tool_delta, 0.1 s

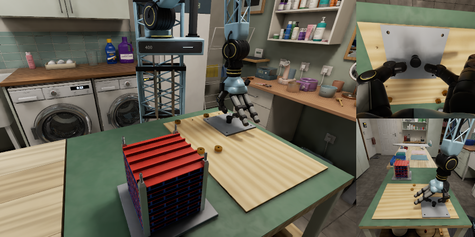R 238 358 772, 3 100 -6, 45 -6 -89, 40, tips 0 -33 158, 30 125 157, 0 30 160, -30 125 157. Base. Camera 413, 0 44 90, 100 -1 0

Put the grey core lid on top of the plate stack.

R500500521500500499499t500500500i500500500m500500500r500500500 B500500500
